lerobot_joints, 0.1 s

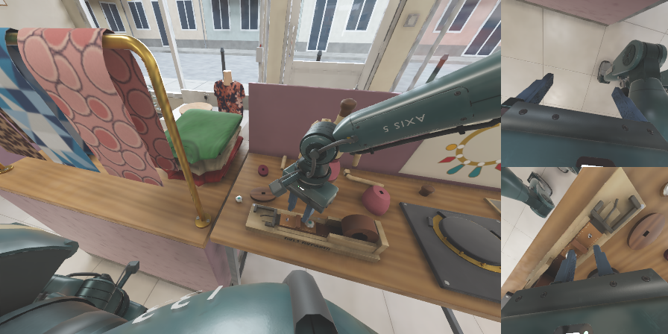R joints 128 8 -132 108 -56 51 107, 388 -34 851, 0 0 -100, 56 83 0, 33. L joints 70 89 -148 134 18 -46 78, 105 340 607, -1 0 -100, -1 -100 0, 110. Torso joints 284. Base. Camera 111 22 1220, 73 19 -65, 26 -97 0
{"right_j1.pos": 128.2, "right_j2.pos": 8.4, "right_j3.pos": -132.0, "right_j4.pos": 108.4, "right_j5.pos": -56.0, "right_j6.pos": 50.9, "right_j7.pos": 107.1, "right_grip.pos": 30, "left_j1.pos": 70.4, "left_j2.pos": 88.9, "left_j3.pos": -147.7, "left_j4.pos": 134.3, "left_j5.pos": 18.4, "left_j6.pos": -46.1, "left_j7.pos": 77.7, "left_grip.pos": 100, "t1.pos": 283.6, "forward.pos": 0.0, "left.pos": 0.0, "turn_left.pos": 0.0}

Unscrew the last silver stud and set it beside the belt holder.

{"right_j1.pos": 129.1, "right_j2.pos": 11.7, "right_j3.pos": -133.3, "right_j4.pos": 111.7, "right_j5.pos": -57.5, "right_j6.pos": 50.4, "right_j7.pos": 132.3, "right_grip.pos": 30, "left_j1.pos": 70.3, "left_j2.pos": 88.5, "left_j3.pos": -147.8, "left_j4.pos": 134.1, "left_j5.pos": 18.2, "left_j6.pos": -45.9, "left_j7.pos": 78.1, "left_grip.pos": 100, "t1.pos": 284.6, "forward.pos": -0.2, "left.pos": 0.1, "turn_left.pos": 0.0}
